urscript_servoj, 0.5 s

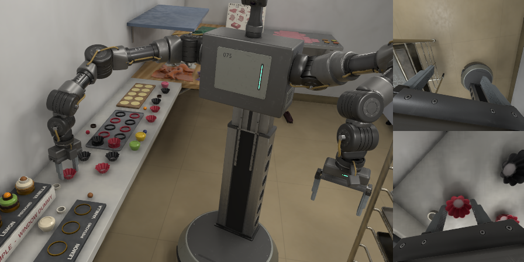R joints 87 40 -114 58 -66 11 26, 599 -467 874, 0 0 -100, -100 8 0, 56. L joints -46 131 29 109 -58 18 140, 474 441 1045, 0 0 -100, 0 -100 0, 110. Torso joints 786. Base. Camera 1325 421 1644, -79 -39 -47, -47 88 6
servoj([1.5190, 0.7032, -1.9881, 1.0191, -1.1569, 0.1934, 0.4490]) # right
rq_move(126) # right
servoj([-0.7987, 2.2950, 0.5041, 1.9004, -1.0102, 0.3216, 2.4502]) # left
rq_move(0) # left
set_torso([0.786])
set_base([0.000, 0.000, 0.0000])

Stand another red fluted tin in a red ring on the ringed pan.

servoj([1.6352, 0.8109, -1.9962, 1.2144, -1.2259, 0.1772, 0.5200]) # right
rq_move(149) # right
servoj([-0.7953, 2.2940, 0.5044, 1.9058, -1.0117, 0.3199, 2.4534]) # left
set_base([0.000, 0.000, -0.0004])
